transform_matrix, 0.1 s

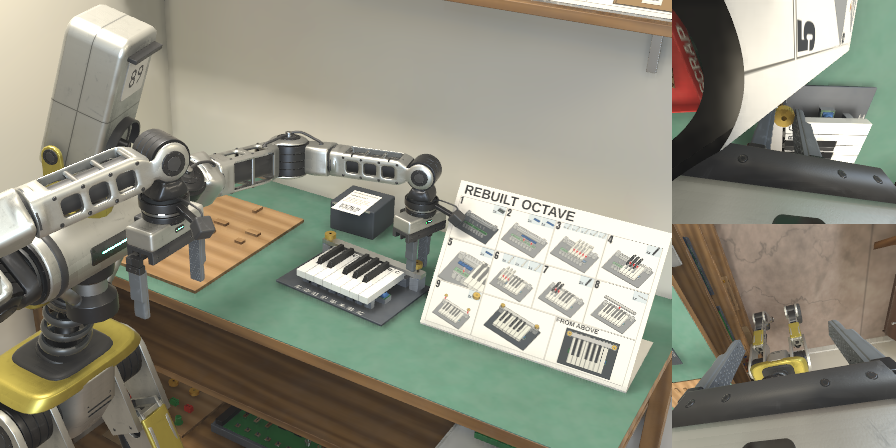R 322 -112 341, 0 0 -100, 0 -100 0, 110. L 387 579 77, -1 -1 -100, -30 -95 1, 23. Base. Camera 1098 -967 1033, -45 77 -46, 86 52 2
right matrix: 1.000 0.000 0.000 0.322 0.000 -1.000 0.002 -0.112 0.000 -0.002 -1.000 0.341; gripper: 0.110
left matrix: 0.953 -0.302 -0.007 0.387 -0.302 -0.953 -0.008 0.579 -0.004 0.009 -1.000 0.077; gripper: 0.023
base: 0.000 0.000 0.000

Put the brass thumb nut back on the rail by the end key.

right matrix: 1.000 0.000 0.000 0.322 0.000 -1.000 0.002 -0.113 0.000 -0.002 -1.000 0.341
left matrix: 0.933 -0.360 0.000 0.388 -0.360 -0.933 -0.003 0.589 0.001 0.002 -1.000 0.078; gripper: 0.000
